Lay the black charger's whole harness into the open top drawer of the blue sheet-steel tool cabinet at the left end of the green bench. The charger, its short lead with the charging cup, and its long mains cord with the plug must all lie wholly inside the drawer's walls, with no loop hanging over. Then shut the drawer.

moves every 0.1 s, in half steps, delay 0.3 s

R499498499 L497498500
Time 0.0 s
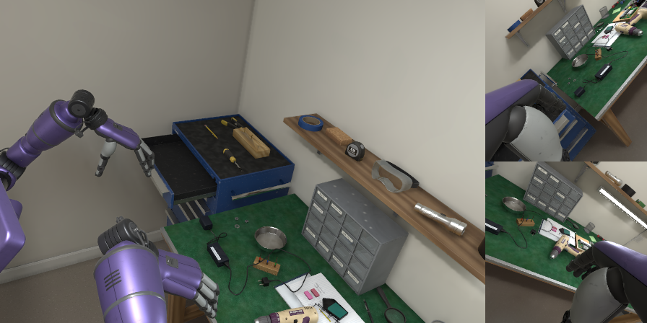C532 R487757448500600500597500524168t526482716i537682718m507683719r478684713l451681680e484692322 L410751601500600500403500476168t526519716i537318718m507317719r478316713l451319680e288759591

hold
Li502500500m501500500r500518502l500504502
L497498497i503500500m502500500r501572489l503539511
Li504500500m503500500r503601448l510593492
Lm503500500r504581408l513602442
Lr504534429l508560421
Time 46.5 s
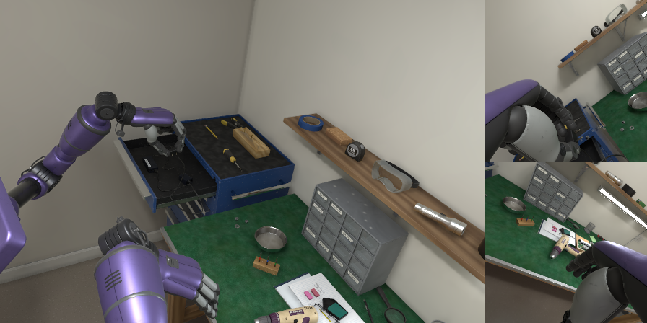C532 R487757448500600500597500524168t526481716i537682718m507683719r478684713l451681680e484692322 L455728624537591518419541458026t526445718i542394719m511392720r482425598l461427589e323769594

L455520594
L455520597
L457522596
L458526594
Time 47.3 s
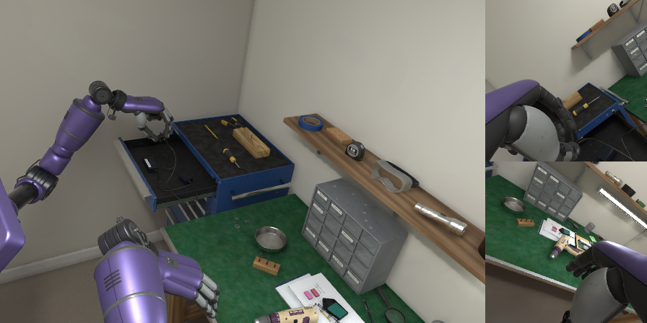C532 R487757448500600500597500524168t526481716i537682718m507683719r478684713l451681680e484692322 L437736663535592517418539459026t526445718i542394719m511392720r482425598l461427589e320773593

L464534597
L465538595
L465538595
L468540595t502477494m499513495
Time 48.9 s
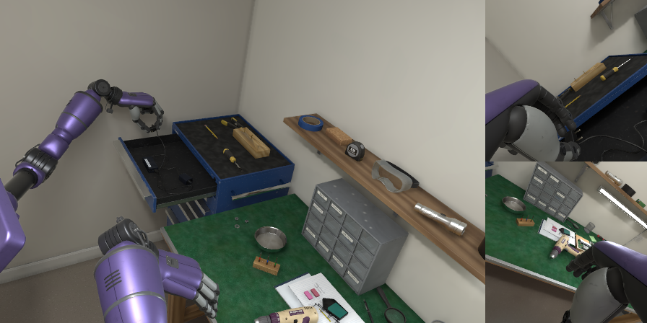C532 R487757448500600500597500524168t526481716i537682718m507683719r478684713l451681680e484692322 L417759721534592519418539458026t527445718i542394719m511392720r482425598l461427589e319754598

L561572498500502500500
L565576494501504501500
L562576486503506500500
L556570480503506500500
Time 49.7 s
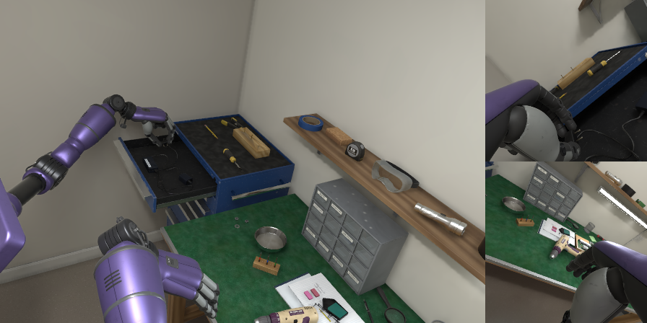C532 R487757448500600500597500524168t526481716i537682718m507683719r478684713l451681680e484692322 L434780719533593517416537461026t527445718i542394719m511392720r482425598l461427589e330761596

L530548455496518513500
L529544453496518513500
L522536455496516513500
L514526464496512510500
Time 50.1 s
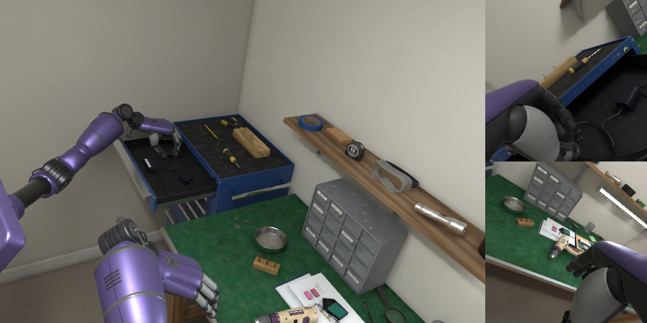C532 R487757448500600500597500524168t526481716i537682718m507683719r478684713l451681680e484692322 L442791713531594512411533468026t527445718i542394719m511392720r482425598l461427589e337763595

L505512477
hold
L496504496499500499500
hold
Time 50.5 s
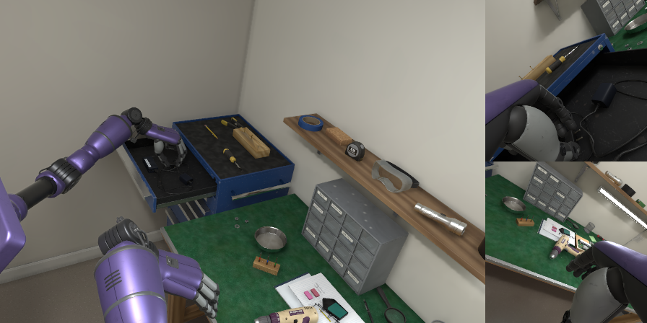C532 R487757448500600500597500524168t526481716i537682718m507683719r478684713l451681680e484692322 L448801704521597507405522479026t527445718i542394719m511392720r482425598l461427589e345761595

hold
L496498496500500500500
hold
hold
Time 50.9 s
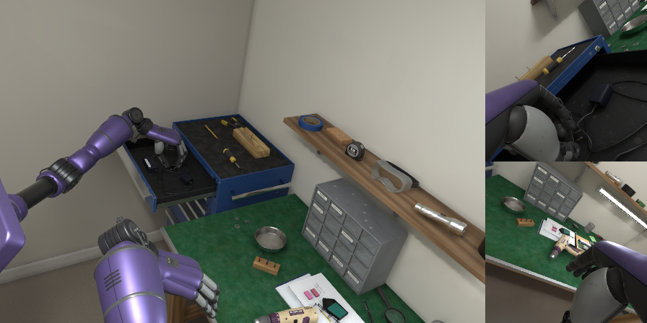C532 R487757448500600500597500524168t526481716i537682718m507683719r478684713l451681680e484692322 L449801703520598505404521481026t527445718i542394719m511392720r482425598l461427589e345761595

hold
hold
Lt501484496i498507498m500508497
L497500494t500496499i500502499m500502499l500499500
Lt500501500i500499500m500499500l500500501
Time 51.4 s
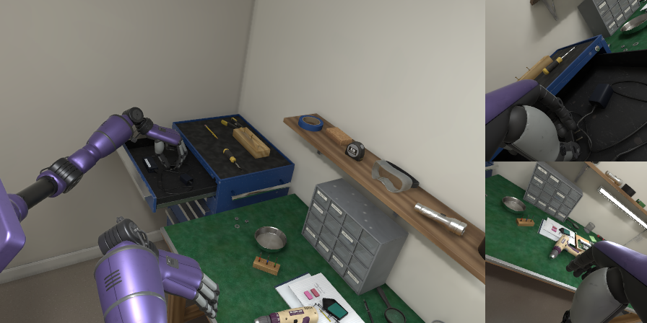C532 R487757448500600500597500524168t526481716i537682718m507683719r478684713l451681680e484692322 L449801703520598505404521481026t527445718i542394719m511392720r482425598l461427589e345761595

Lt500502500i500498500m500498500r501500500l499500500
Lt500503500i500497500m500497500
Lt500505500i500495500m500495500r501501502l500501501
Lt500514499i500487500m500487499r500503507l502503507
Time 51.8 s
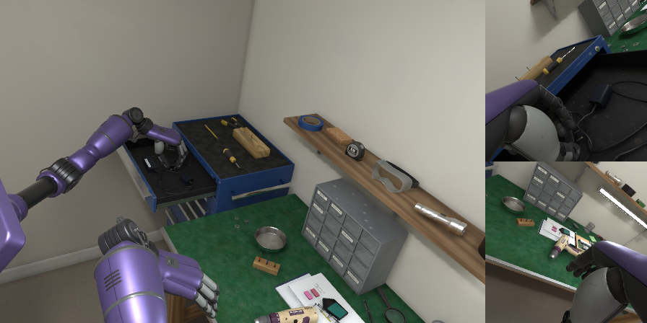C532 R487757448500600500597500524168t526481716i537682718m507683719r478684713l451681680e484692322 L449801703520598506404521481029t527447718i542393719m511391720r482425598l461427589e345761595

Lt500522499i500481500m500483499r500502506l501502506
Lt500522499i500486500m500487500r499503511l502502508
Lt499517499l501500505
Lr499501508l501500503
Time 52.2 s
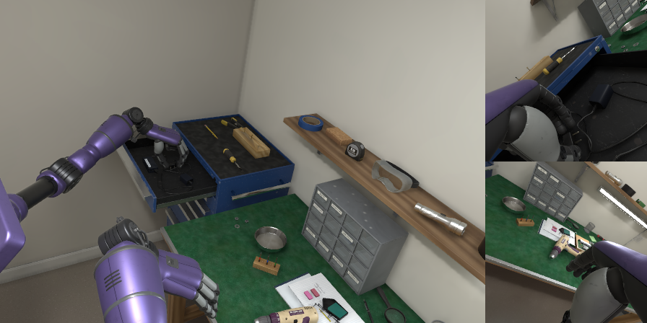C532 R487757448500600500597500524168t526481716i537682718m507683719r478684713l451681680e484692322 L449801703520598505404521481048t527455717i542382719m511380719r483427603l461429594e345761595

Lt499507501r500500504l501500503
L494498497t499505501r500500503
L496480499t499503502l501501502
L496454499t499501501l501501502
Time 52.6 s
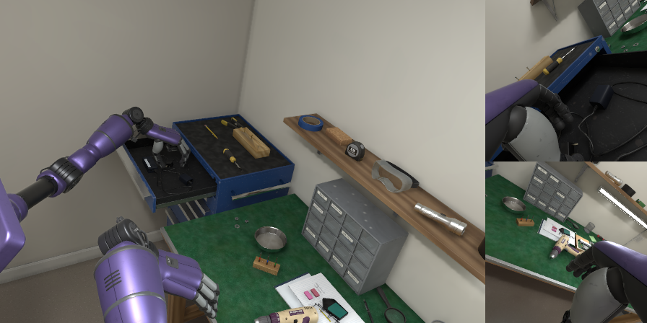C532 R487757448500600500597500524168t526481716i537682718m507683719r478684713l451681680e484692322 L449801702520598505404520481073t527470716i542371719m511371719r482430613l462430600e345760595

L496420496t500494501
L490408493t500492500
L477434487501498499500l500501501
L464468483500496497500
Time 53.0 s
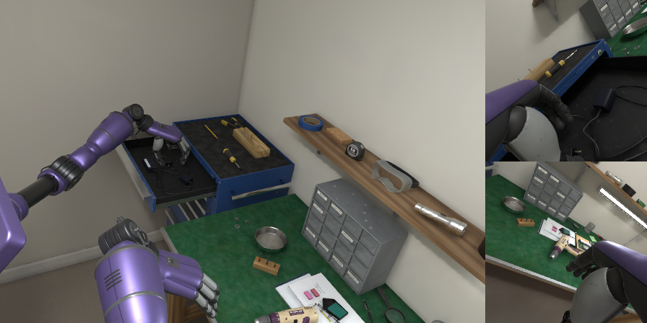C532 R487757448500600500597500524168t526481716i537682718m507683719r478684713l451681680e484692322 L449795703520598505404521481076t526473718i542371719m511371719r483430616l463431603e346758595

L457488482500496497500e484538497
L455488481498498496500t500499500e501536493
L454490477497498497500e507534493
L448496477494496500500e508532491
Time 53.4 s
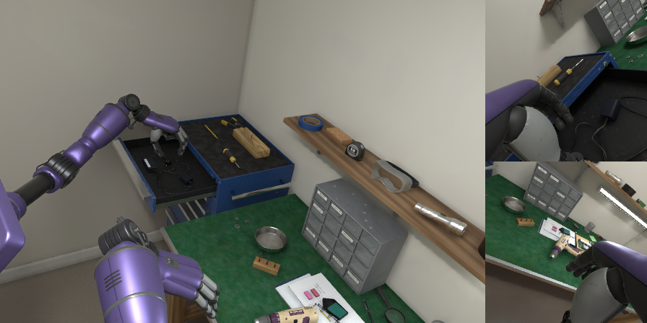C532 R487757448500600500597500524168t526481716i537682718m507683719r478684713l451681680e484692322 L444781701521598507405522479069t526466718i542371719m511371719r483430616l462432604e341756596

L446502476e504528490
L448502474494498503500
L445498472494498503500
L442498469494498503500
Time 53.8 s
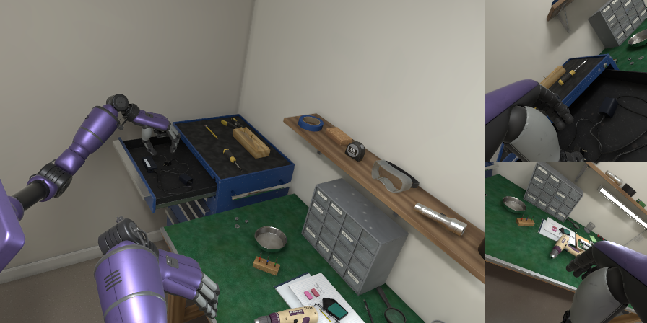C532 R487757448500600500597500524168t526481716i537682718m507683719r478684713l451681680e484692322 L436778697524597510406525476068t526466718i542371719m511371719r483430616l462432604e334768594

L439498469494498503500
L430500467494496503500
L417498463494494503500
L406496464494494500500
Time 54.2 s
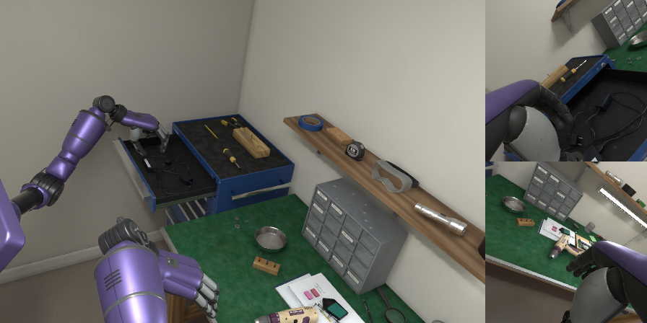C532 R487757448500600500597500524168t526481716i537682718m507683719r478684713l451681680e484692322 L421777692526596511408528472068t526466718i542371719m511371719r483430616l462432604e326779591

L399498465493494502500
L397502471494492503500
L397504477494490503500
L394508480493488502500
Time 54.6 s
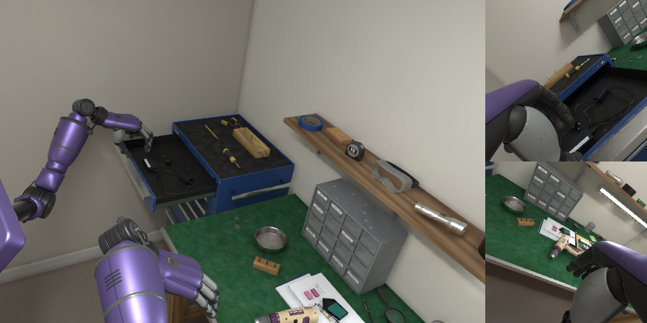C532 R487757448500600500597500524168t526481716i537682718m507683719r478684713l451681680e484692322 L405776686528595514411532466068t526465718i542371719m511371719r483430616l462432604e319793584

L392512483494488500500
L394522483496490502500
L403536482496494504500
L423558481495498506500e486530474
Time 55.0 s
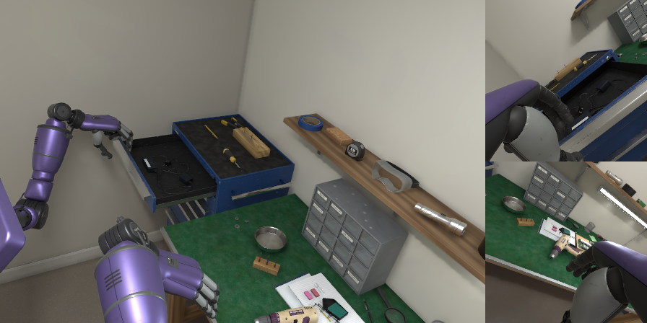C532 R487757448500600500597500524168t526481716i537682718m507683719r478684713l451681680e484692322 L379778680531593518418536456068t526465718i542371719m511371719r483430616l462432604e314804577

L448580483495500506500
L472582486
L487566488
L494538492
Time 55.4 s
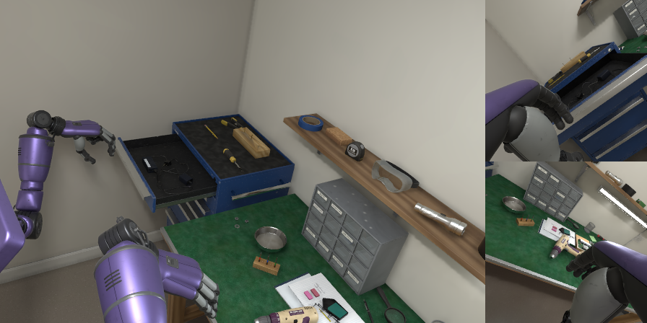C532 R487757448500600500597500524168t526481716i537682718m507683719r478684713l451681680e484692322 L362785677532593520421538452068t526465718i542371719m511371719r483430616l462432604e310813570

L496514496
hold
hold
hold
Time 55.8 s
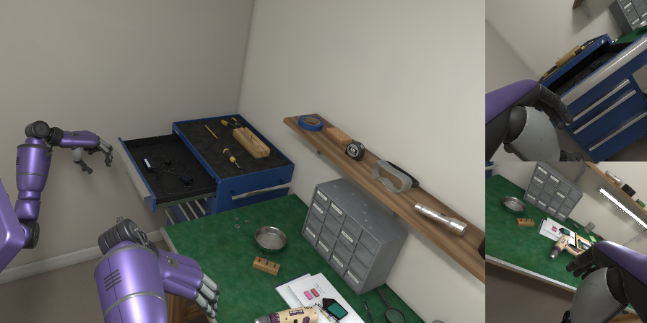C532 R487757448500600500597500524168t526481716i537682718m507683719r478684713l451681680e484692322 L358799674531593518420536452068t526465718i542371719m511371719r483430616l462432604e310821563

hold
hold
L499500499
hold
hold
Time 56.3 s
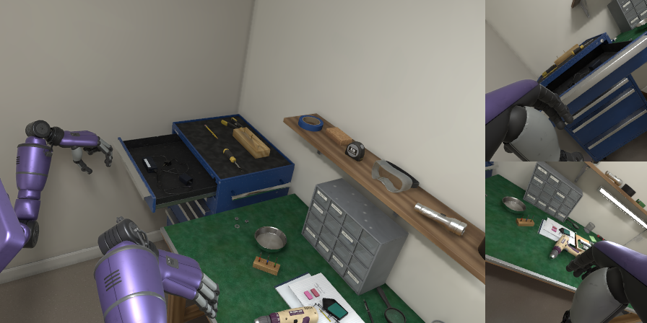C532 R487757448500600500597500524168t526481716i537682718m507683719r478684713l451681680e484692322 L358799674530594518419534452068t526465718i542371719m511371719r483430616l462432604e309820563

hold
L513498509
L534498520
L551500530
L563498538
L576496547
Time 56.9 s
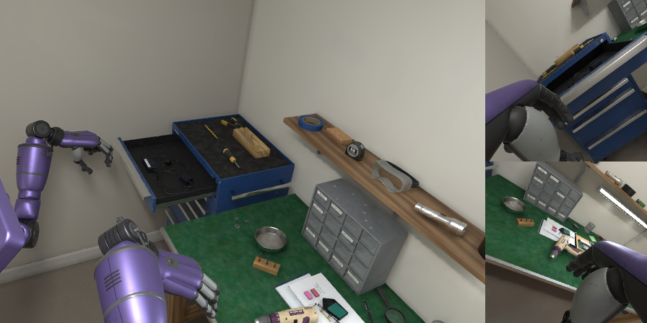C532 R487757448500600500597500524168t526481716i537682718m507683719r478684713l451681680e484692322 L359799675530594518420535452068t526465718i542371719m511371719r483430616l462432604e309820563

L588498552e544474526
L595498556m500494501e548472527
L595496556m500495501e548470527
L593494555e548470524
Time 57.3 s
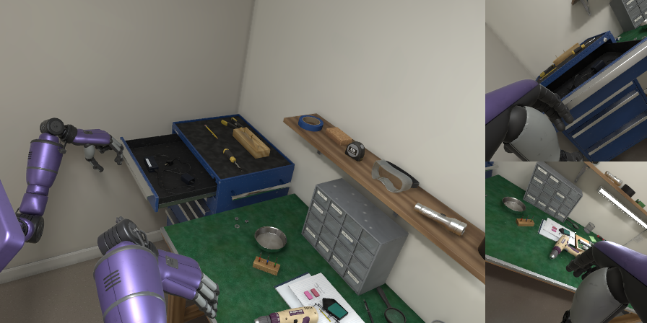C532 R487757448500600500597500524168t526481716i537682718m507683719r478684713l451681680e484692322 L373799683529594516419533452066t526465718i542371719m511376718r483430616l462432604e313815569

L593494555e551470522
L593496555
L593496555
L591496555
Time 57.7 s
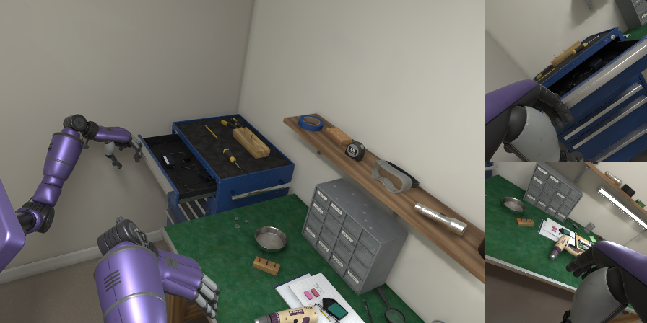C532 R487757448500600500597500524168t526481716i537682718m507683719r478684713l451681680e484692322 L393799695528595514418531452068t526465718i542371719m511371719r483430616l462432604e321805577

L588496552m499498500
L577494546
L564494536
L548494527m500501500
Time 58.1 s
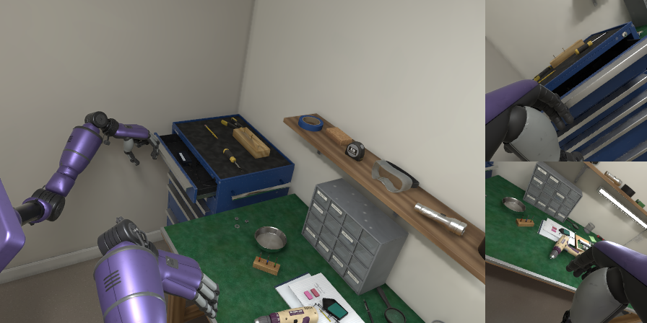C532 R487757448500600500597500524168t526481716i537682718m507683719r478684713l451681680e484692322 L413799707527595513418530452068t526465718i542371719m511370720r483430616l462432604e330792585

L535496518
L518496510m501502500
hold
hold
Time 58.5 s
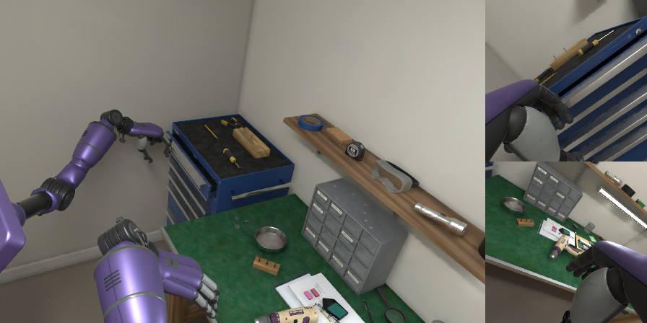C532 R487757448500600500597500524168t526481716i537682718m507683719r478684713l451681680e484692322 L427799715527595514418530452069t526465718i542371719m510369720r483430616l462432604e339781589

hold
L501500499
L504500501
L506498503
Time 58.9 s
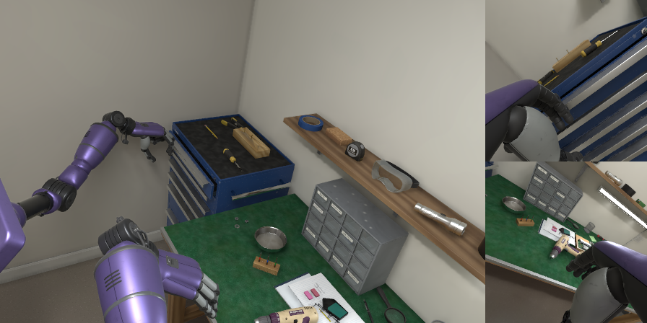C532 R487757448500600500597500524168t526481716i537682718m507683719r478684713l451681680e484692322 L430799717529594517419534452068t526465718i542371719m511371720r483430616l462432604e340783588

L507496504
L507496504
L507498504m500498500
L507498504
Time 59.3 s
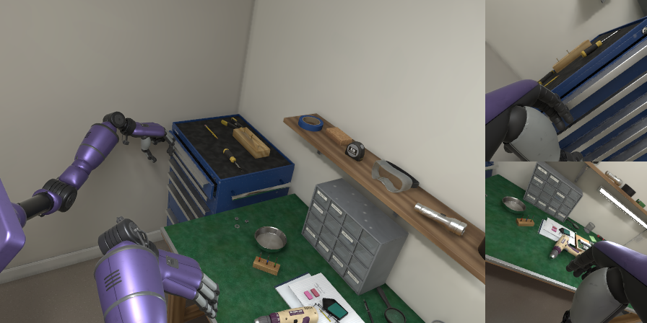C532 R487757448500600500597500524168t526481716i537682718m507683719r478684713l451681680e484692322 L431799718530594517419534452067t526465718i542371719m511372719r483430616l462432604e341782588

L507498504m499497500
L507498504
L509498502
L507498504
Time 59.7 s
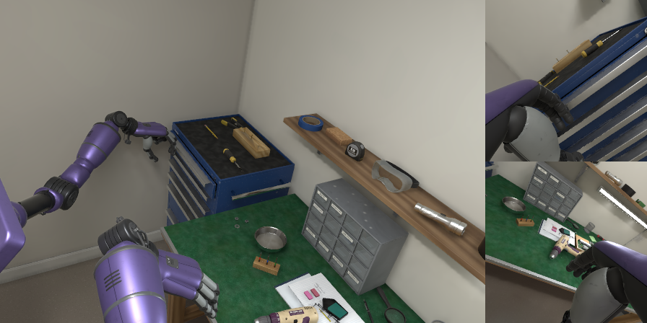C532 R487757448500600500597500524168t526481716i537682718m507683719r478684713l451681680e484692322 L433799719529594517419534452067t526465718i542371719m511372719r483430616l462432604e342780589

L507498504m501500500
L507496504m501501500
L506496503
L506498503m500501500
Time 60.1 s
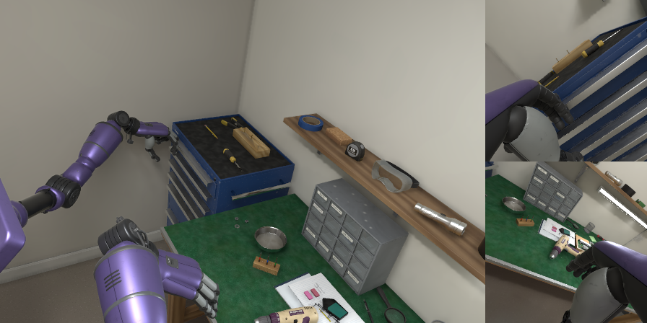C532 R487757448500600500597500524168t526481716i537682718m507683719r478684713l451681680e484692322 L436799720529594517419534452069t526465718i542371719m510370719r483430616l462432604e344778590

L507498504
L507500504
L506502503m499495501
L497500497m499492502
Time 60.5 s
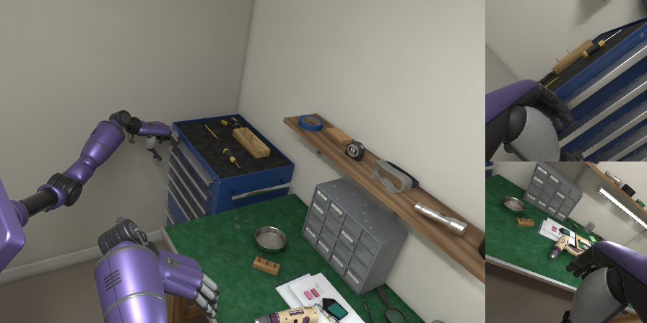C532 R487757448500600500597500524168t526481716i537682718m507683719r478684713l451681680e484692322 L437799721529594517419534452067t526465718i542371719m511373719r483430616l462432604e346776590

Lm499489502
Lm500490502
Lm500490502
hold
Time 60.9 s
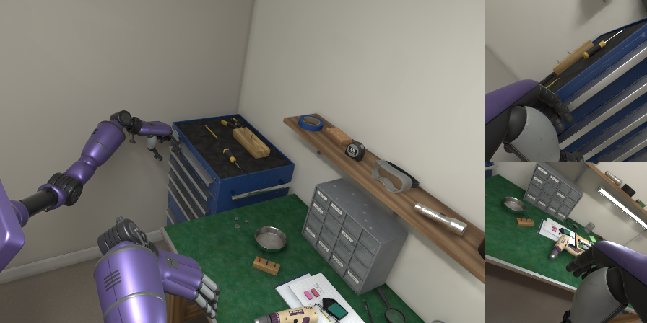C532 R487757448500600500597500524168t526481716i537682718m507683719r478684713l451681680e484692322 L438798722530594518419535452064t526465718i542371719m511378718r483430616l462432604e346776590

L501500499m500489502
hold
L491496492m500489501
L477488484m500488501
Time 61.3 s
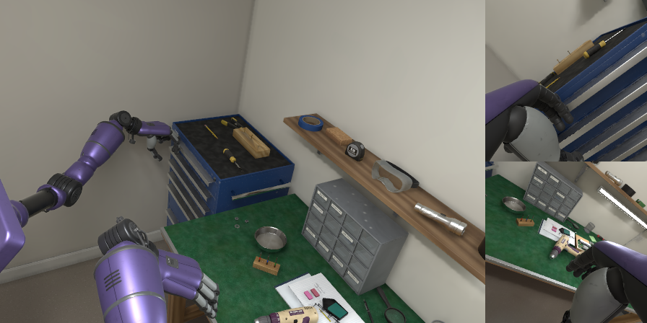C532 R487757448500600500597500524168t526481716i537682718m507683719r478684713l451681680e484692322 L438798722530594518420535452066t526465718i542371719m511374719r483430616l462432604e346776590

L458476472
L443468465m500502500
L440470462m500507499
L444474463m500507499
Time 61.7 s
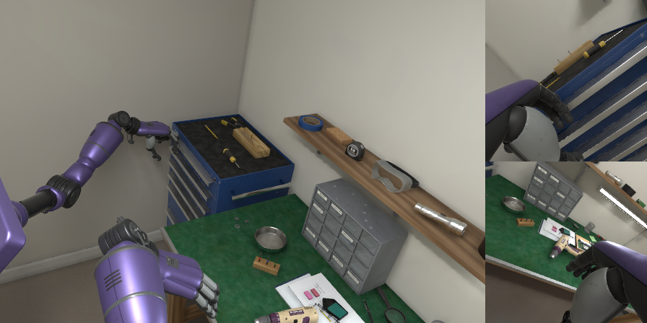C532 R487757448500600500597500524168t526481716i537682718m507683719r478684713l451681680e484692322 L436798721530594519420535452071t526465718i542371719m511364720r483430616l462432604e344779589

L456480468
L469482477m500502500
L484488485
R499498499
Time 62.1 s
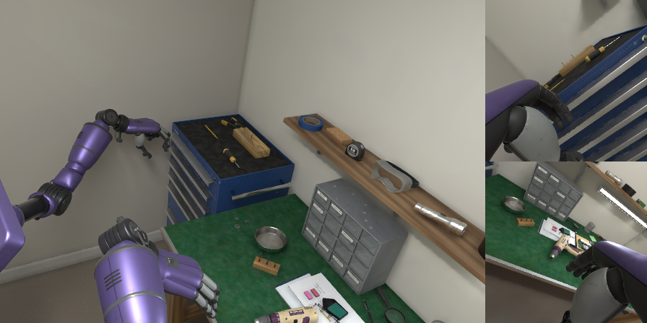C532 R487757448500600500597500524168t526481716i537682718m507683719r478684713l451681680e484692322 L423791714531593521421537452069t526465718i542371719m511369719r483430616l462432604e334788586

hold
hold
hold
hold
